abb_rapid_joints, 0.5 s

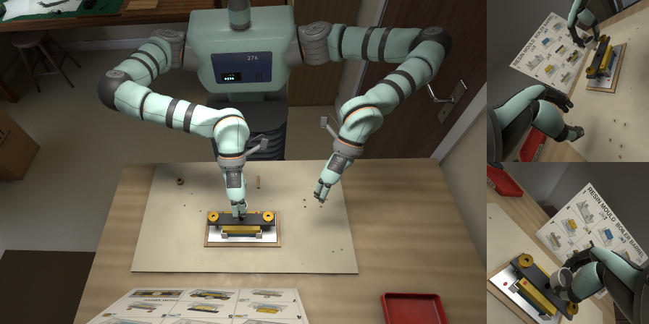R joints 110 38 -86 93 93 -88 110, 565 4 1026, 2 0 -100, 100 0 2, 29, tips 13 19 104, 20 61 105, 5 61 105. L joints 99 83 -84 113 104 -58 42, 523 216 1030, -1 0 -100, -86 51 0, 36, tips 12 -15 105, 20 -64 105, 6 -64 105. Torso joints 223. Base. Camera 907 63 1683, -59 -7 -81, -2 100 -7
T_ROB_R: MoveAbsJ [110.2,38.3,-86.1,93.3,93.2,-88.0,110.3], vmax, fine, tool0;
T_ROB_R: g_MoveTo 29.2;
T_ROB_R: Set_thumb [12.9,19.3,104.0];
T_ROB_R: Set_index [20.1,61.1,105.0];
T_ROB_R: Set_middle [4.9,61.0,104.9];
T_ROB_L: MoveAbsJ [99.2,82.5,-83.7,113.3,103.6,-57.6,42.2], vmax, fine, tool0;
T_ROB_L: g_MoveTo 36.3;
T_ROB_L: Set_thumb [12.5,-14.8,104.6];
T_ROB_L: Set_index [19.8,-63.7,105.2];
T_ROB_L: Set_middle [5.6,-63.8,105.2];
Set_torso [223.3];
Set_base [0.0,0.0,0.0];

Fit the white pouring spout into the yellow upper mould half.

T_ROB_R: MoveAbsJ [108.2,37.5,-86.8,93.4,90.1,-86.5,111.4], vmax, fine, tool0;
T_ROB_R: g_MoveTo 14.2;
T_ROB_R: Set_thumb [13.8,33.7,100.5];
T_ROB_R: Set_index [19.1,53.1,103.2];
T_ROB_R: Set_middle [5.4,53.9,102.1];
T_ROB_L: MoveAbsJ [99.2,82.6,-83.6,113.3,103.7,-57.5,42.1], vmax, fine, tool0;
T_ROB_L: Set_thumb [12.3,-14.5,104.7];
T_ROB_L: Set_index [19.6,-64.4,105.4];
T_ROB_L: Set_middle [5.4,-64.4,105.3];
Set_base [0.1,0.0,0.0];
